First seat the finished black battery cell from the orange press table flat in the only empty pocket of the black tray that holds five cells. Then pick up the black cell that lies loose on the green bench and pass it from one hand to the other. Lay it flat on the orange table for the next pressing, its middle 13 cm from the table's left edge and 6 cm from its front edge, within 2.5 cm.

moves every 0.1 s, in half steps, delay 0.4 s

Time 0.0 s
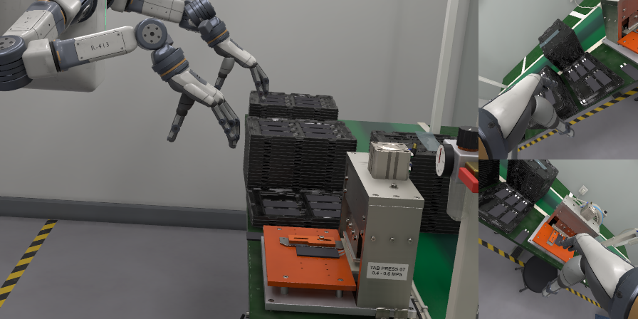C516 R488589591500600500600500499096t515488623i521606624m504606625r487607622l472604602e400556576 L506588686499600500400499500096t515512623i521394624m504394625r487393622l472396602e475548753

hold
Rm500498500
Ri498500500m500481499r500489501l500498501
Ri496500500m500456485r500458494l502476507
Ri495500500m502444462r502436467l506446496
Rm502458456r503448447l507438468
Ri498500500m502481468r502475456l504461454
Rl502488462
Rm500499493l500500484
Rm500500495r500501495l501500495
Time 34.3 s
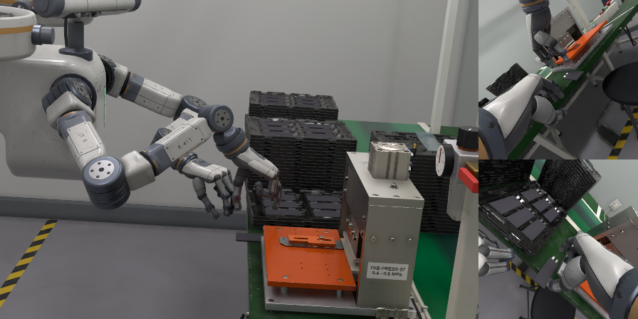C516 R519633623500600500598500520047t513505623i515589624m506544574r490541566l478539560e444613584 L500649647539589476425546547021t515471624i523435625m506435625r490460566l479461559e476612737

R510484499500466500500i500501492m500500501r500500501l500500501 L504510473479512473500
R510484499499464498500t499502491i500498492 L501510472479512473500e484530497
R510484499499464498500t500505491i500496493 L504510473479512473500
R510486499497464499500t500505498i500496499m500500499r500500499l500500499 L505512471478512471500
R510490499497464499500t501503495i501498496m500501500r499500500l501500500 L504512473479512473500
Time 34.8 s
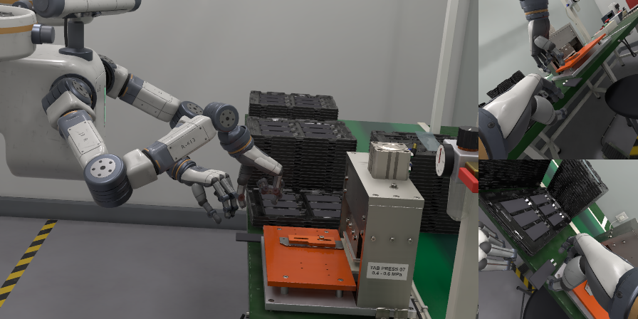C516 R520630623501600499593500538039t516509620i515583619m506543574r490540566l479539559e445612584 L501650642549579463435561546021t515471624i523435625m506435625r490460566l479461559e473618738

R512492498500466500500t500504500i500497499m500500499r500500499l500500499 L504510473479512473500
R514496498500464500500t500508498i501492497m500500497r500500497l500500498 L511510469476508472500
R516500497497464499500t500501500i500499499m500499500r501500500l500500501 L515510468476506472500
R515500495497464499500t501503499i501497498m500500499r500500499l500500499 L519508468477502474500
R515500495497464499500t501496498i500505499m500500502r500500502l500500501 L525506468478498478500e469522426
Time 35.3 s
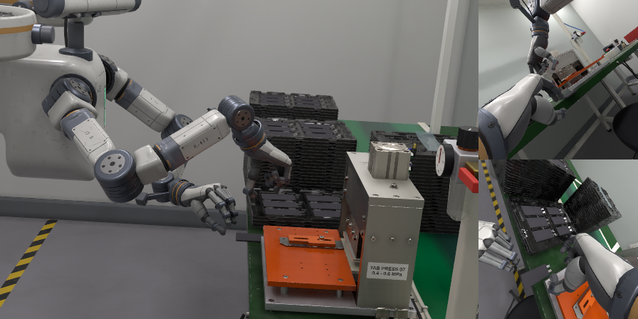C516 R523626623503600499572499570032t516515610i516578610m506544574r490540566l479539559e452609587 L502652633561553441461585536021t515471624i523435625m506435625r490460566l479461559e467628734

R516500497497464499500t500497498 L527504468484496484500e466518429
R516500497498466501500 L525504475491498492500e475508445
R515500495498466501500 L516502486e487502468
R513500496497464499500 L507500496500498500500e495502491
R514500498497466499500 L502500499
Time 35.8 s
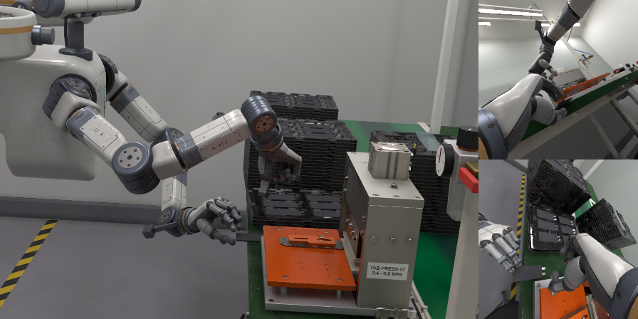C516 R528626622504600499544499590027t516518608i516576607m506544573r490540565l478539559e460605593 L508654623569524431483597517021t515471624i523435625m506435625r490460566l479461559e460634716

R514500498497468499500
R511500496499474498500
R507500496499482498500
hold
R500498500498498501500
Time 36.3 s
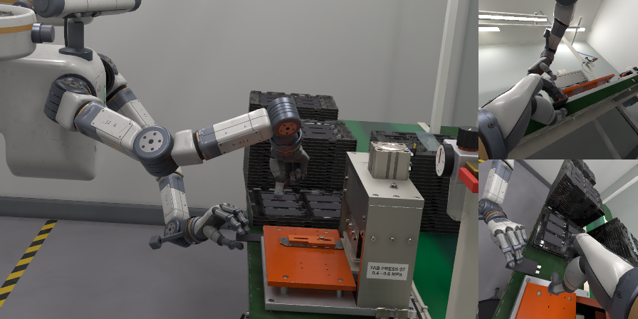C516 R531626621505600499515500599031t516515607i516579607m506544574r490540566l478539559e468599600 L511653620570521432485598514021t515471624i523435625m506435625r490460566l479461559e458634712

R500500500
hold
Lt500495500i500505500m500504500
hold
Li500505500m500504500
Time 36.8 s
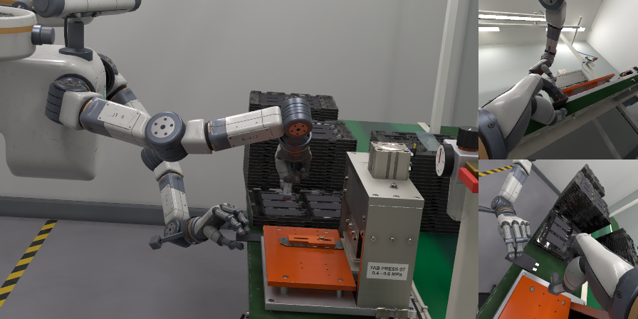C516 R533626621505600500501500600031t516515607i516579607m506544574r490540566l478539559e472594606 L511654620570521432485598514021t515471624i523435625m506435625r490460566l479461559e458634712

Lt500496500i500505500m500505500
Lt500497500i500505500
Lt500497500i500506500m500505500
Lt500496500i500506500m500499500
Li500506500
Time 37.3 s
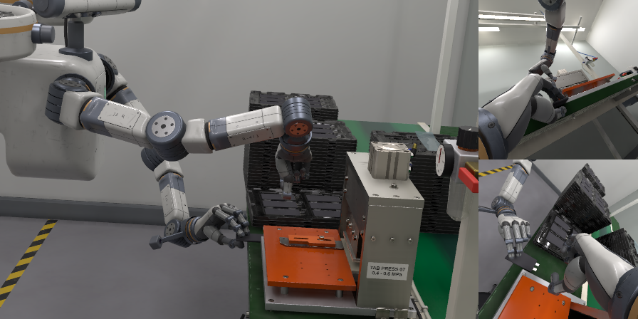C516 R533626621505600499501501600031t516515607i516579607m506544574r490540566l478539559e472594606 L511653620570521432485598514012t515467624i524440626m506439625r490460566l479461559e458634712

Li500501499
Lt500495498i499504498m500505499
Lt501488495i498507496m500508497r500500497l500500498
Lt502484494i497511496m499510496l501500497
L500498500r500500497
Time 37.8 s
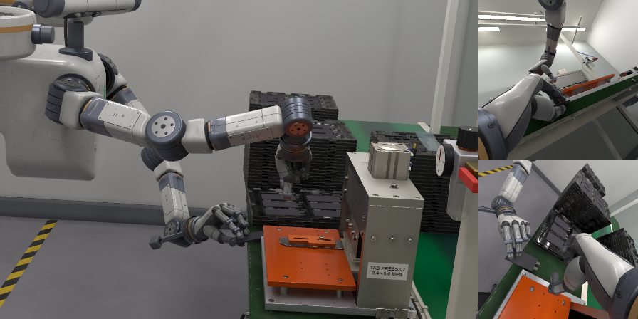C516 R533626621505600499501501600031t516515607i516579607m506544574r490540566l478539559e472594606 L511653620570521432485598514005t515463625i524446627m506440625r490460566l479461559e458634712

L499486503501500497500r500500497l501499497
L499470504501500496500t501487495m500506497r500500497e504504524
L501450504500500494500l500500498e501508529
L504436501500500494500r500500497l500500498e507502527
L510430499499500492500
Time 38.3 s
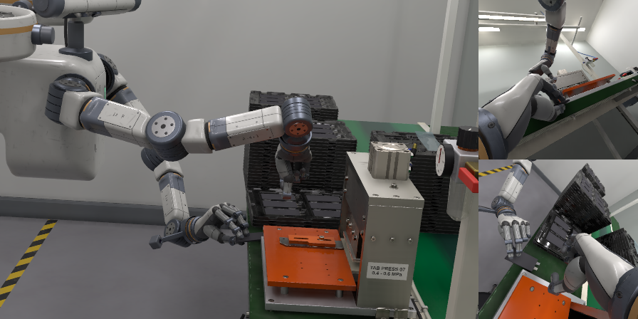C516 R533626621505600499501501600031t516515607i516579607m506544574r490540566l478539559e472594606 L511653620570521432485598514001t516460623i524445626m506444625r490460563l479461557e459634713

L516430499499500492500r500499498l500499498
L518446498
L515466499499500498500
L509484501r499499499l500499499
hold
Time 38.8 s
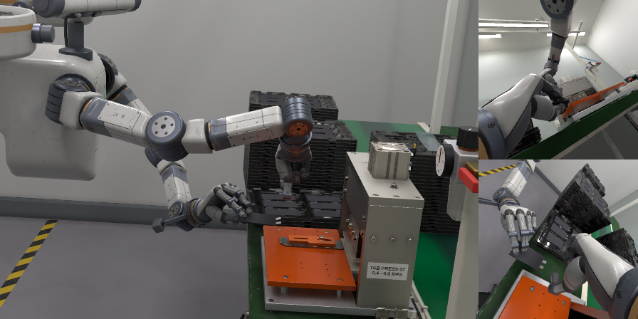C516 R533626621505600499501501600031t516515607i516579607m506544574r490540566l478539559e472594606 L513637621571516432491599515000t515460623i523446626m506444625r490460558l479460553e462633720

hold
Li498511495r500499499l500499499
R498500501502500499500
R494502500506500500500
R489504497513498502500
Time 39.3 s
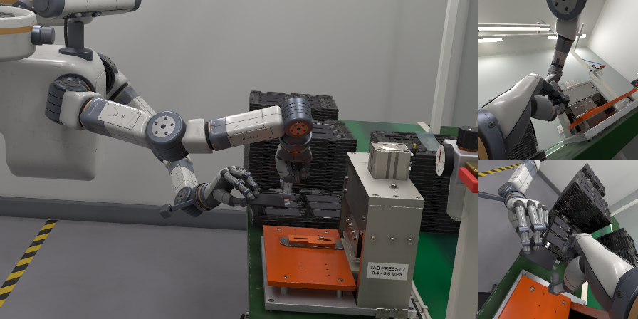C516 R533626621505600499501501600031t516515607i516579607m506544574r490540566l478539559e472594606 L515631621571515432493599515000t515460623i523446626m506444625r490459557l478459552e463632720

R484504497517498501500
R482506497517498501500
R482506497518496503500
R482506497520496502500
R482506497520498502500
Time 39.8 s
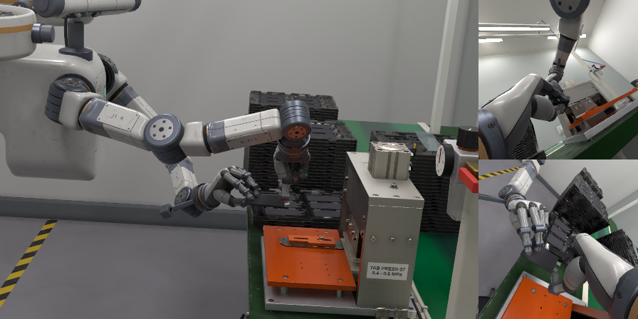C516 R532626621505600504500496600031t516515607i516579607m506544574r490540566l478539559e471595604 L515631621571515432493599515000t515460623i524446625m506444625r490458556l478458551e463632720

R482508497518498503500
R483508499518498503500
R484510501517498501500
R484516503513498500500
R485520507
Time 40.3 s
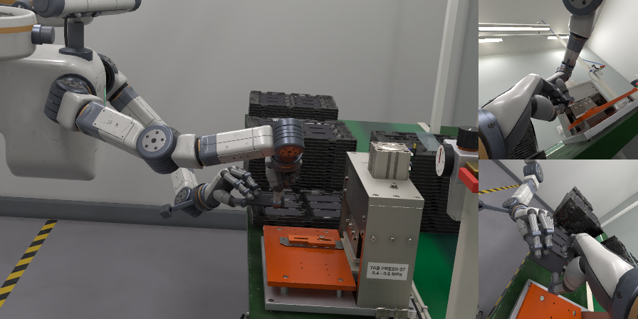C516 R527628621504597524497476597031t516515607i516579607m506544574r490540566l478539559e467601600 L515631621571515432493599515000t515460623i524446625m506444625r490458556l478458551e463632720

R491512505
hold
hold
Rt500504499i500494500
Rt501506500i500498500
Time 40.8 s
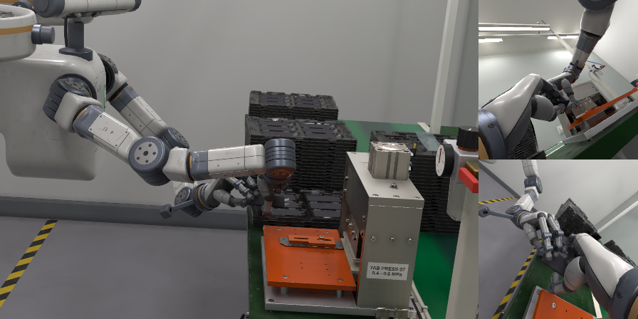C516 R523631622503594534496466594031t516515607i516579607m506544574r490540566l478539559e464606598 L515631621571515432493599514000t515460623i524446625m506444625r490458556l478458551e463632720

Rt500505499i500495499m500500499r500500499l501500499
Rt501503500i501495500m500500501r499500500l500500501
Rt500498499r500500501
R501500502i500498501m500500501r500500501l500500501
Rt500504499i500497499m500500499r500500499l501500499
Rt501511498i501493497m500500497r500500497l501500497
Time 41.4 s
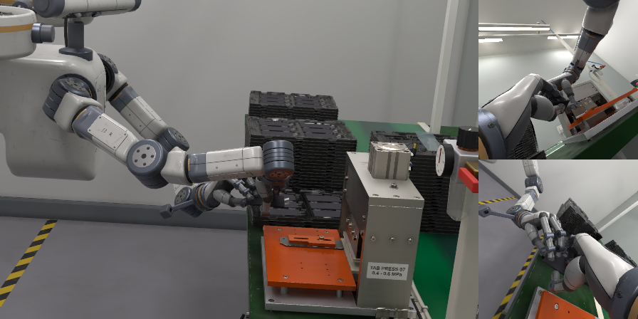C516 R522631622503594534496466594025t516519607i516575607m506544574r490540566l479539559e464607598 L515631621572515432493599514000t515460623i524446625m506444625r490458556l478458551e463632720

Rt501514497i502490495
Rm500500497r500500497l501500497
Rt502514496i502488496m500500497r500500497
Rm500500497r500500497l501500498
R500500500m500500497r500500497l500500498
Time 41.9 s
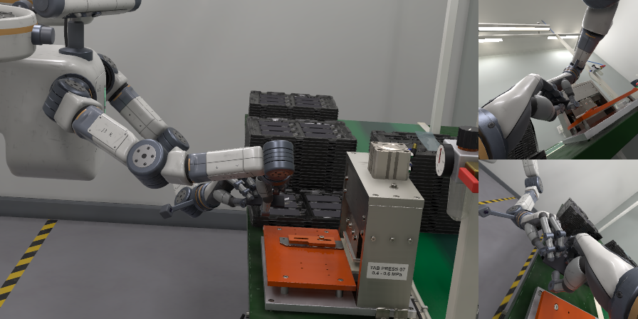C516 R522631622503594534496466594022t516520606i517571607m506544573r490540564l479539558e464607598 L515631621572515432493599514000t515460623i524447625m506444625r490458556l478458551e463632720

Rt501513497m500500497r500500497l500500498 Lt501491497i498508497m500505498r500499500
Lt500497499i499503499m500502499
Rm500500497r500501497l500501498 Lt500501500i500499500m500499500r500501500
Lt500503500i500497500m500497500r500501500
Rm500500497 Lt500504500i500496500m500496500
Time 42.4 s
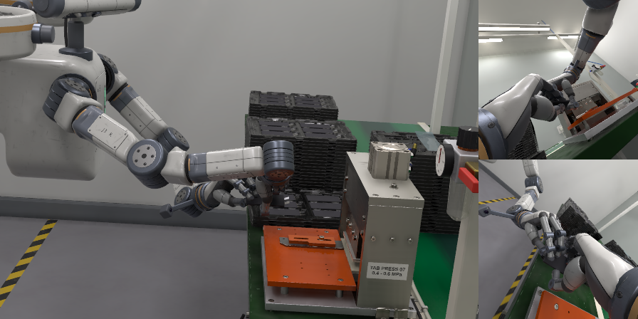C516 R522632622503594534496466594021t517522606i517571607m506544569r490540561l479539555e464607598 L515631621572515432493599514000t515460623i524447625m506444625r490458556l478458551e463632720

Rm500501498r500501499l500501499
Li500495500r500501502l500501501
Lt500502501r500502503l501502505
R501500497m500501499r499501499l500501499 L499500503t500505501i500495500m500497501r500501506l500501503
R504500486497506497500 L485496513l501502506
